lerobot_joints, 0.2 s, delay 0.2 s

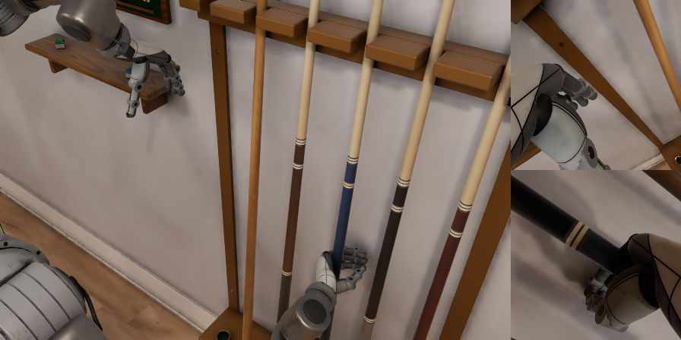R joints 4 38 -16 95 -26 -11 -24, 688 -428 767, 86 -50 -13, 50 86 -5, 0, tips 19 51 128, 24 60 134, 7 60 136, -11 61 130. L joints 108 45 -61 104 -99 99 -99, 519 -3 1133, 0 0 -100, -100 0 0, 104, tips 9 10 133, 25 -112 135, 6 -113 135, -11 -113 131. Torso joints 613. Camera -60 -709 1625, 63 49 -60, 61 -79 -1
{"right_j1.pos": 4.1, "right_j2.pos": 38.1, "right_j3.pos": -16.2, "right_j4.pos": 94.5, "right_j5.pos": -25.6, "right_j6.pos": -10.9, "right_j7.pos": -23.6, "right_grip.pos": 0, "right_thumb_x.pos": 19.1, "right_thumb_y.pos": 51.0, "right_thumb_z.pos": 128.3, "right_index_x.pos": 24.3, "right_index_y.pos": 60.3, "right_index_z.pos": 133.7, "right_middle_x.pos": 7.1, "right_middle_y.pos": 59.8, "right_middle_z.pos": 136.3, "right_ring_x.pos": -11.3, "right_ring_y.pos": 60.9, "right_ring_z.pos": 130.0, "left_j1.pos": 107.6, "left_j2.pos": 44.8, "left_j3.pos": -60.9, "left_j4.pos": 104.0, "left_j5.pos": -99.4, "left_j6.pos": 99.4, "left_j7.pos": -99.3, "left_grip.pos": 100, "left_thumb_x.pos": 8.8, "left_thumb_y.pos": 9.9, "left_thumb_z.pos": 133.1, "left_index_x.pos": 24.9, "left_index_y.pos": -112.5, "left_index_z.pos": 134.8, "left_middle_x.pos": 6.5, "left_middle_y.pos": -112.6, "left_middle_z.pos": 135.3, "left_ring_x.pos": -11.4, "left_ring_y.pos": -113.3, "left_ring_z.pos": 131.3, "t1.pos": 612.7}

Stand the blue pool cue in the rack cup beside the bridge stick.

{"right_j1.pos": 3.7, "right_j2.pos": 38.9, "right_j3.pos": -16.8, "right_j4.pos": 96.0, "right_j5.pos": -25.3, "right_j6.pos": -11.7, "right_j7.pos": -23.3, "right_grip.pos": 29, "right_thumb_x.pos": 14.1, "right_thumb_y.pos": 26.0, "right_thumb_z.pos": 133.7, "right_index_x.pos": 25.0, "right_index_y.pos": 75.4, "right_index_z.pos": 135.1, "right_middle_x.pos": 6.3, "right_middle_y.pos": 75.9, "right_middle_z.pos": 135.3, "right_ring_x.pos": -11.4, "right_ring_y.pos": 75.5, "right_ring_z.pos": 131.7, "left_j1.pos": 107.6, "left_j2.pos": 44.9, "left_j3.pos": -60.9, "left_j4.pos": 104.1, "left_j5.pos": -99.3, "left_j6.pos": 99.4, "left_j7.pos": -99.3, "left_grip.pos": 100, "left_thumb_x.pos": 8.8, "left_thumb_y.pos": 9.9, "left_thumb_z.pos": 133.1, "left_index_x.pos": 24.9, "left_index_y.pos": -112.5, "left_index_z.pos": 134.8, "left_middle_x.pos": 6.5, "left_middle_y.pos": -112.6, "left_middle_z.pos": 135.3, "left_ring_x.pos": -11.4, "left_ring_y.pos": -113.3, "left_ring_z.pos": 131.3, "t1.pos": 612.6}
